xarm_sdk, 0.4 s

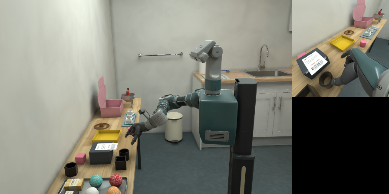R 494 -52 913, 53 39 -75, 59 -80 1, 57, tips 15 -2 124, 15 96 125, 6 43 74, -10 40 66, -22 39 60. Base. Camera 109 1133 1501, 22 -94 -27, -97 -22 -4
arm.set_servo_cartesian([494.2, -51.6, 912.9, 179.5, -41.3, 36.9])
arm.set_gripper_position(504)
arm.move_thumb(14.5, -2.4, 124.3)
arm.move_index(15.3, 95.8, 125.3)
arm.move_middle(6.3, 43.2, 74.0)
arm.move_ring(-9.8, 40.0, 66.1)
arm.move_little(-21.5, 39.1, 59.5)
base.move(0.0, 0.0, 0.0)

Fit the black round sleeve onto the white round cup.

arm.set_servo_cartesian([486.4, -9.0, 902.5, 179.6, -42.0, 38.5])
arm.set_gripper_position(499)
arm.move_thumb(14.6, -1.7, 124.3)
arm.move_index(14.9, 95.6, 125.3)
arm.move_middle(6.3, 43.2, 74.1)
arm.move_ring(-9.8, 40.0, 65.7)
arm.move_little(-21.4, 39.1, 59.3)
